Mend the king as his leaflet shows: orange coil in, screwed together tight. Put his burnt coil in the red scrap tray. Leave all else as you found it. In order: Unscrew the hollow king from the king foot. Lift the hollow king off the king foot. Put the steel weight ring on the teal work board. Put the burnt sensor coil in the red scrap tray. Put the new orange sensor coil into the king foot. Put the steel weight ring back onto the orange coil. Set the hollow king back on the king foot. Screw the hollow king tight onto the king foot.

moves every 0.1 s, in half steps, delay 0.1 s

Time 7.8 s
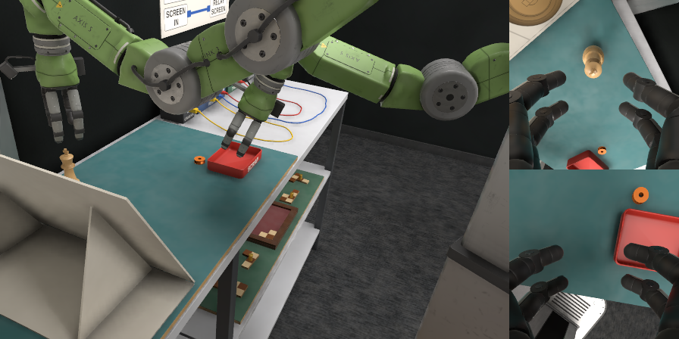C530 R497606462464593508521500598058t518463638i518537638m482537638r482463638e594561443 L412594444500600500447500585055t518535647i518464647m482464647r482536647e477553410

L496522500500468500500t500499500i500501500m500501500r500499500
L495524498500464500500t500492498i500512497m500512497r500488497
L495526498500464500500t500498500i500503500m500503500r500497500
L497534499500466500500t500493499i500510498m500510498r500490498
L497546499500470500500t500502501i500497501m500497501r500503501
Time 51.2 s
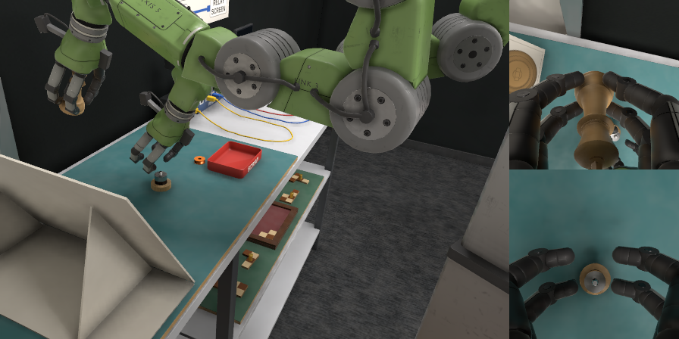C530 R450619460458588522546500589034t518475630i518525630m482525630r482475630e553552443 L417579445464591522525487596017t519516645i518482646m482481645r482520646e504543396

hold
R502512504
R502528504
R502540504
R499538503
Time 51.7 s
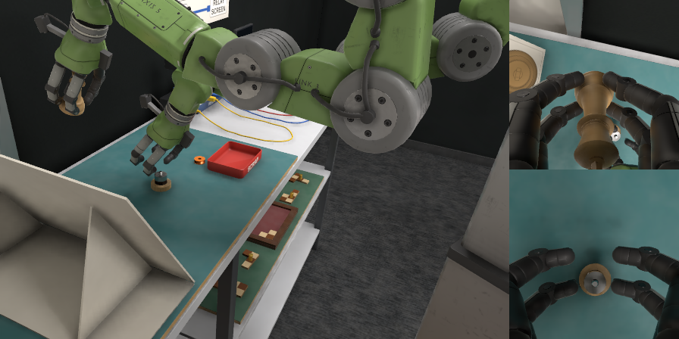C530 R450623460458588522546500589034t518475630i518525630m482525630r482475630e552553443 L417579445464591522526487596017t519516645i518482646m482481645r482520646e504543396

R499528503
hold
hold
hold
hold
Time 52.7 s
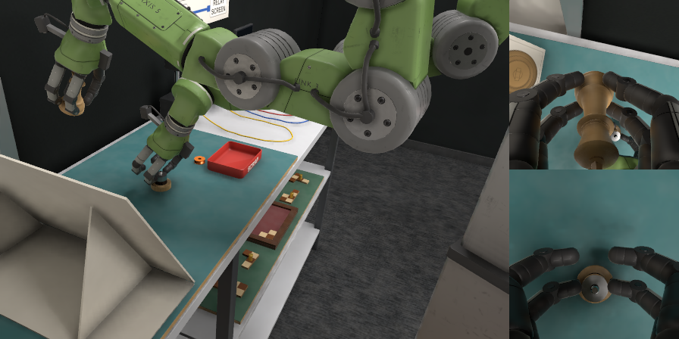C530 R450627460458588522546500589024t518480630i518520630m482521631r482480631e552553443 L417579445464591522526487596017t519516645i518482646m482481645r482520646e504543396

Rt500502500m500501500r500499500
Rt500500501i500499500m500499499r500501499
Rt500500499i500498499m500496498r500504498
Ri500497498m500494498r500506498
Rt500502499i500496498m500493498r500507498
hold
Rt500501500
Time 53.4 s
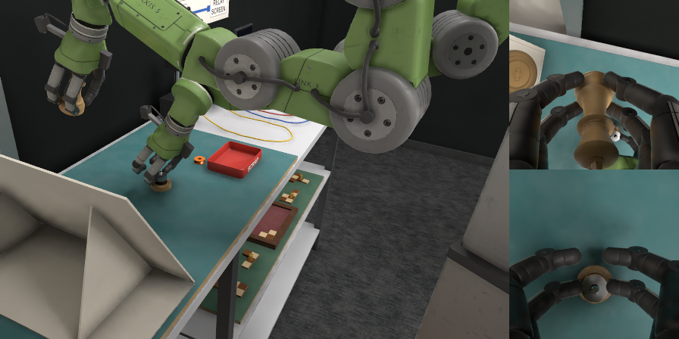C530 R450627460458588522546500589017t518482630i518514629m482520631r482481630e552553443 L417579445464591522526487596017t519516645i518482646m482481645r482520646e504543396

Ri500499500
R501492502
R501478502
R501466502
R505462502e499490494 Le495508498
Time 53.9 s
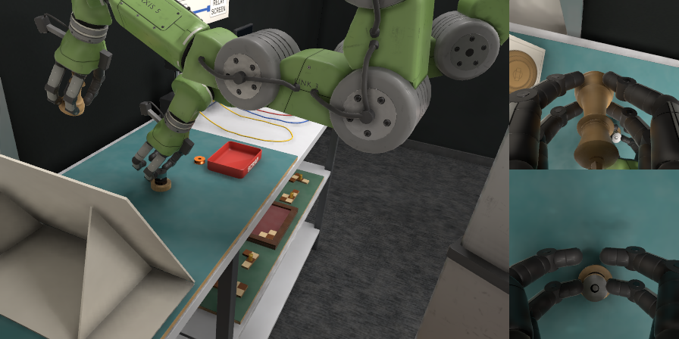C530 R450623460458588522546500589015t518482630i518513629m482519631r482481631e553553443 L417580445464591522526487596017t519516645i518482646m482481645r482520646e504543396

R525468491e526506489
R545478478
R570504465
R579526461
R565556470
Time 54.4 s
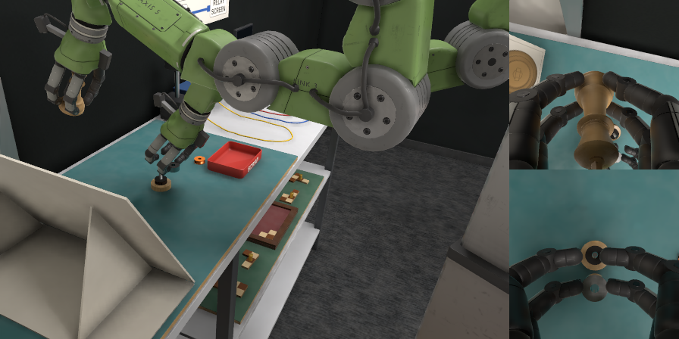C530 R463619454458588522546500589015t518482630i518513629m482519631r482481631e567560440 L417579445464591522526487596017t519516645i518482646m482481645r482520646e504544396

R536570482
R515568494
R504550500
R501528502
hold
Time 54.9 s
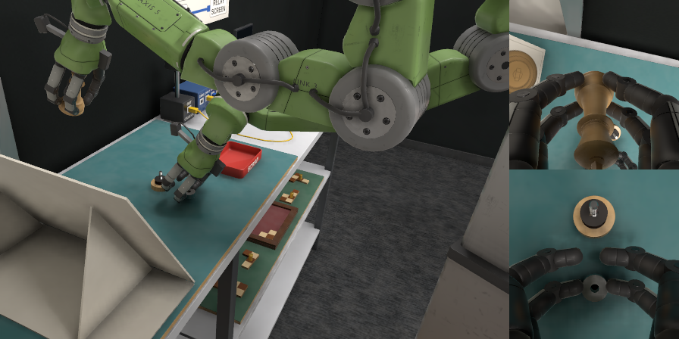C530 R467632451458588522546500589015t518482630i518513629m482519631r482481631e570564439 L417580445464591521526487596017t519516645i518482646m482481645r482520646e504544396

hold
hold
hold
hold
hold
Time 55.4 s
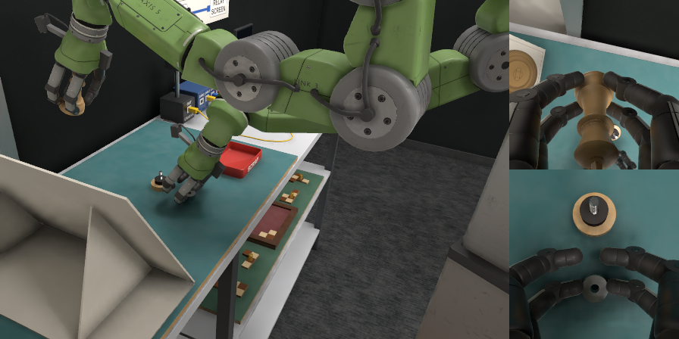C530 R467632451458588522546500589015t518482630i518513629m482520631r482481631e570564439 L417579445464591522526487596017t519516645i518482646m482481645r482520646e504544396

R499504503
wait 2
R501504502
hold
Ri500501500m500495498r500505498
Rt500497500i500505501m500499499r500500499
Rt500494501i500510502m500504500r500496500
Rt500493501i500511502m500505500r500494500
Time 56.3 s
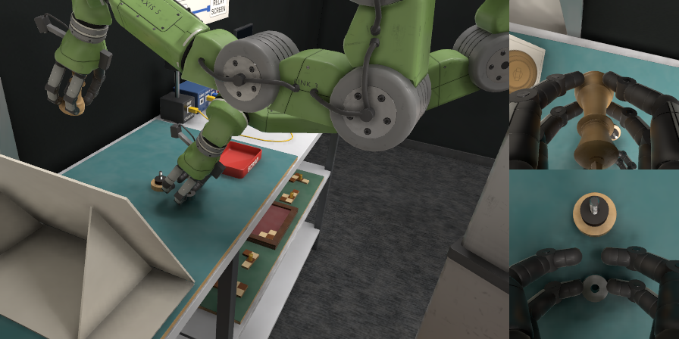C530 R467633451458588522546500589021t518480630i518517629m482521631r482480630e570564439 L417579445464591522526487596017t519516645i518482646m482481645r482520646e504544396

Rm500505500r500494500
Rm500505500r500496500
hold
Rr500500501
R500498504
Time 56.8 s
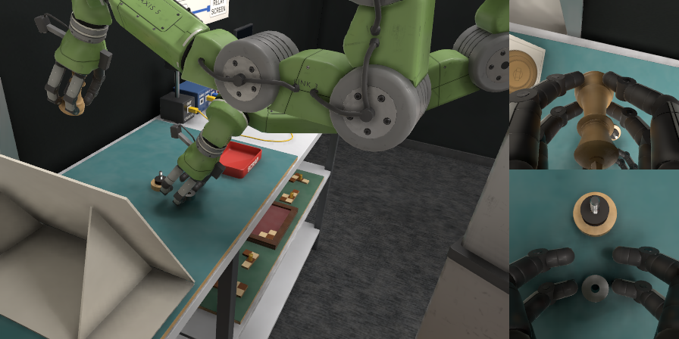C530 R467633451458588522546500589034t518475631i518525631m482526630r482475630e570564439 L417579445464591522526487596017t519516645i518482646m482481645r482520646e504544396

R499488503m500499500
R501478502
R501472502r500500499
R502468504
R500462504
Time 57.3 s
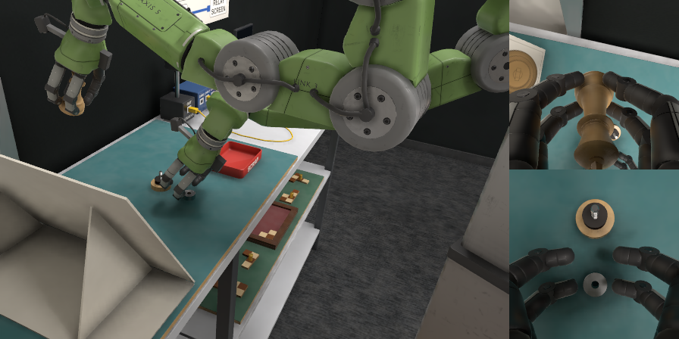C530 R467626451458588522546500589034t518475631i518525631m482525630r482475630e571563439 L417579445464591522526487596017t519516645i518482646m482481645r482520646e504544396

R494462507
R483462512
R466464521500502500500
R446476532
R438488538
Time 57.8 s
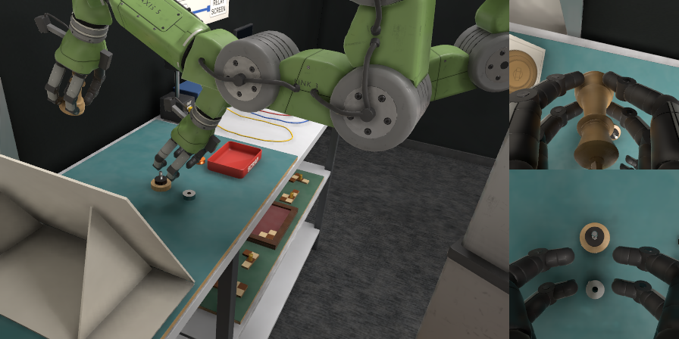C530 R461617455458588522547500588034t518475631i518525631m482525630r482475630e564558440 L417579445464591522526487596017t519516645i518482646m482481645r482520646e504544396

R439502535
R454514529
R473520518
R489520509
R496512506
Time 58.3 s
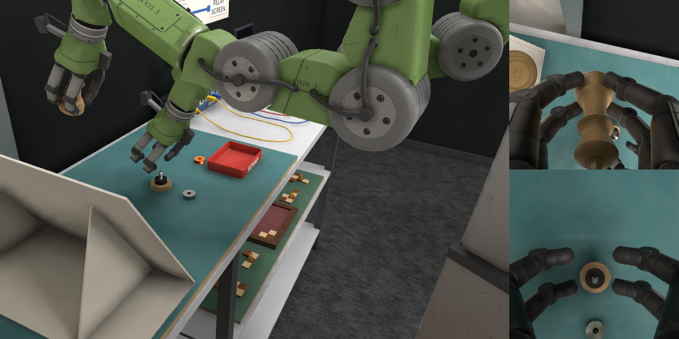C530 R450619460458588522547500588034t518475631i518525631m482525630r482475630e553553443 L417580445464591521526487596017t519516645i518482646m482481645r482520646e504544396

hold
hold
R501502502
R501514502
R501534502
R501548502
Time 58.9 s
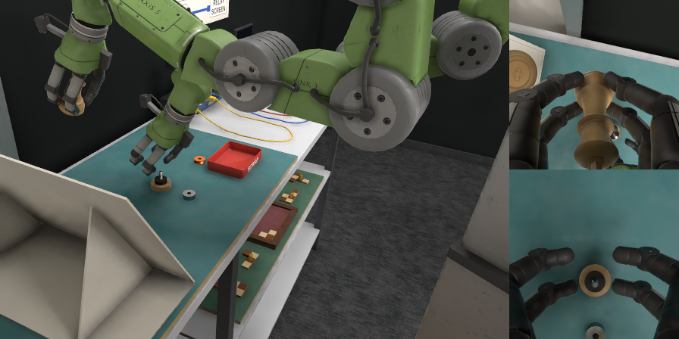C530 R450622460458588522547500588034t518475631i518525631m482525630r482475630e552553443 L417579445464591522526487596017t519516645i518482646m482481645r482520646e504544396

R501548502
R499534503
R501520502
hold
hold
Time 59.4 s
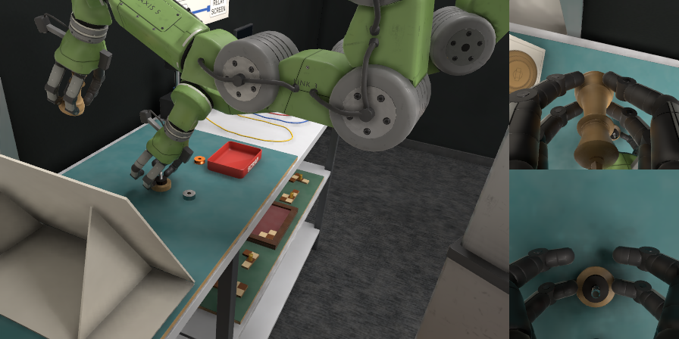C530 R450630460458588522547500588034t518475631i518525631m482525630r482475630e551554443 L417579445464591522526487596017t519516645i518482646m482481645r482520646e504544396

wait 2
Rt500503500i500497500m500498500r500502500
Rt500505500i500495500m500495500r500505500
Ri500495500
Rt500503500i500495500m500495500r500505500
Rt500502500i500496500m500495500r500505500
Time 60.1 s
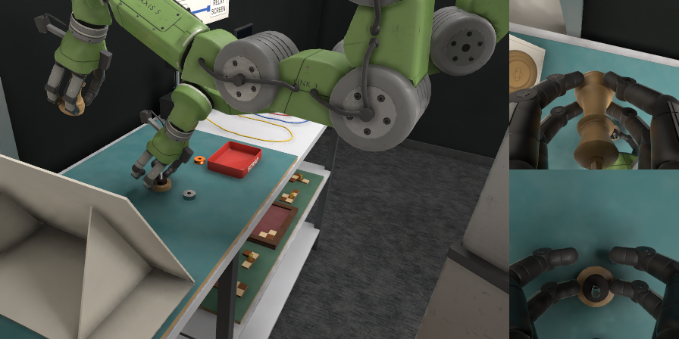C530 R450629460458588522547500588025t518479631i518521631m482521630r482479630e551554443 L417579445464591522526487596017t519516645i518482646m482481645r482520646e504544396

Rt500502500m500500501r500501500
Rt500503500m500501500r500499500
Rt500499499i500498499m500497499r500503499
Rt500500499i500496498m500494498r500505498
Rm500494498
Rt500502499i500496499m500494498r500506498
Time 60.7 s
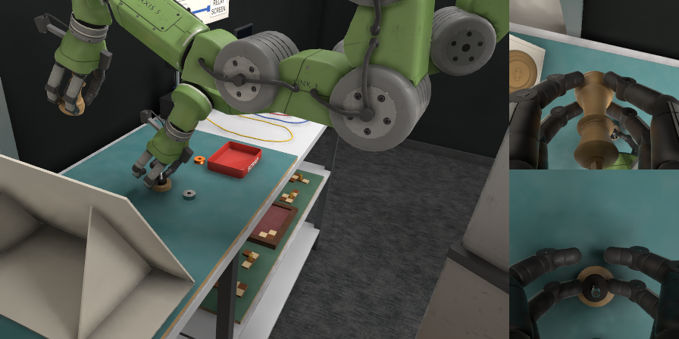C530 R450629460458588522547500588018t518481630i518515629m482520631r482480630e551554443 L417579445464591522526487596017t519516645i518482646m482481645r482520646e504544396

hold
hold
hold
R502500504
R502492504
R501482502
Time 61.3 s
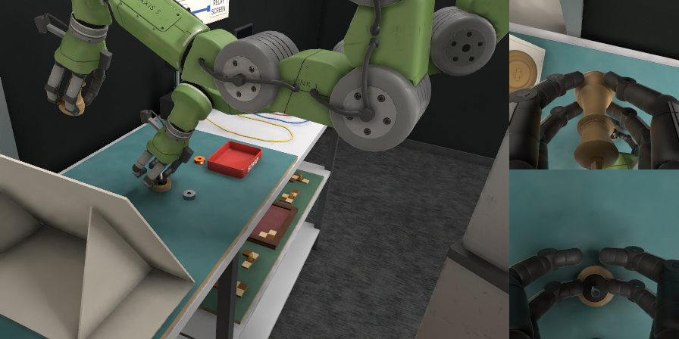C530 R450629460458588522547500588014t518483629i518512629m482520631r482481630e551554443 L417579445464591522526487596017t519516645i518482646m482481645r482520646e504544396

R501474502
R501470502
R502466504
R502462506
R514460513
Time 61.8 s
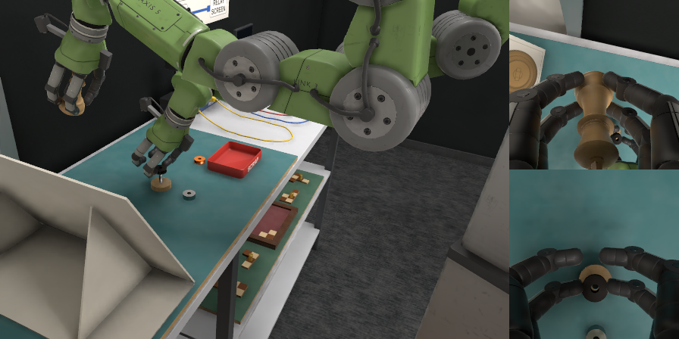C530 R450620460458588522547500588014t518483629i518512629m482520631r482481630e553553443 L417579445464591522526487596017t519516645i518482646m482481645r482520646e504544396

R530460524
R553468538
R572478550500498500500
R582492558500496500500
R583500562
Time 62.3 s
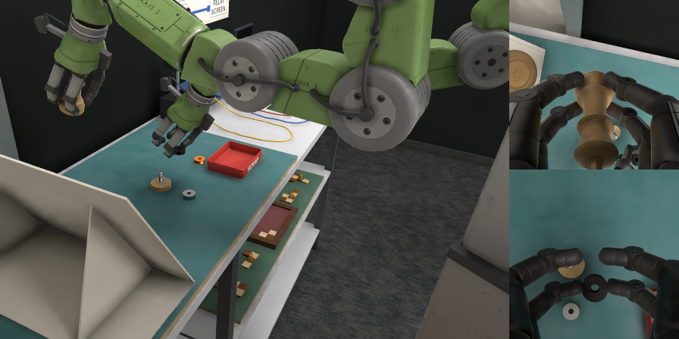C530 R464612469457588522545500589014t518483629i518512629m482520631r482481630e568558446 L417579445464591522526487596017t519516645i518482646m482481645r482520646e504544396

R583508562499498498500
R583512560499498498500
R585520559499498498500
R582526558499498498500
R572534551500498500500
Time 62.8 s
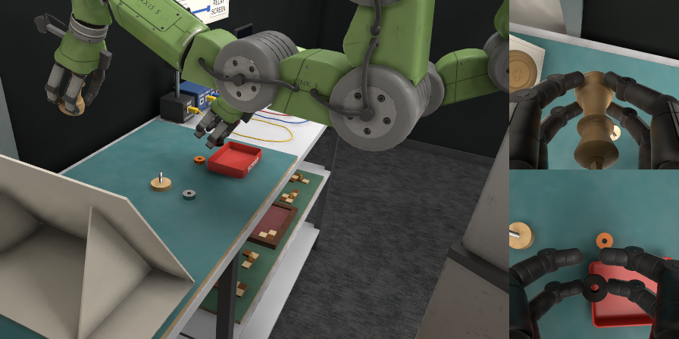C530 R485615484457588520543501590014t518483629i518512629m482520631r482481630e585564448 L417579445464591522526487596017t519516645i518482646m482481645r482520646e504544396

R557538541500498500500
R539540529
R521534517
R507522510
R502510506
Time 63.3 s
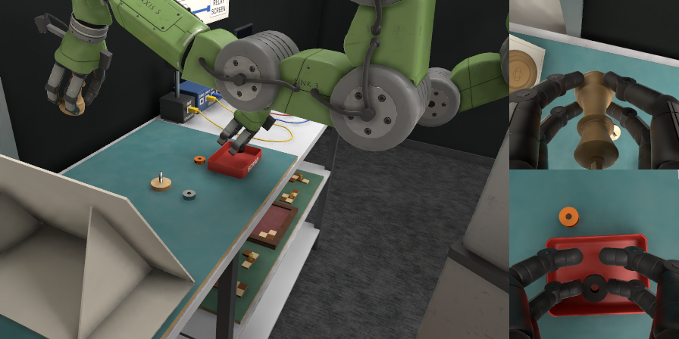C530 R494622490456588520542501591014t518483629i518512629m482520631r482481630e592567448 L417579445464591522526487596017t519516645i518482646m482481645r482520646e504544396

hold
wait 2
R499524503502498499500
R500542504501498497500
R502550504
R502540504
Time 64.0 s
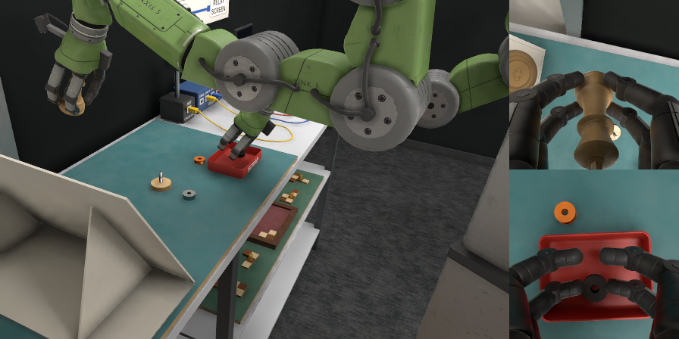C530 R494627491457588520542500591014t518483629i518512629m482520631r482481630e591569448 L417579445464591522526487596017t519516645i518482646m482481645r482520646e504544396

R501526502
hold
hold
hold
Rt500499500i500501500m500495498r500505498
Rt500496501i500506501m500499499r500500499
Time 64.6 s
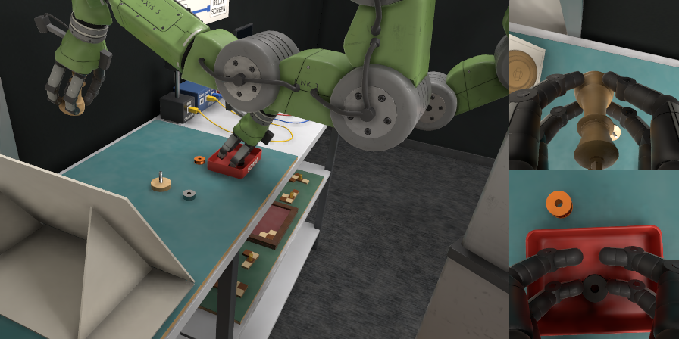C530 R494631490457588520542500591014t518483629i518512629m482520631r482481630e591569448 L417579445464591522526487596017t519516645i518482646m482481645r482520646e504544396

Rt500493502i500511502m500504500r500496500
Rt500493501i500511502m500505500r500494500
Ri500508501m500505500
Rt500498500
Rm500501500r500499500
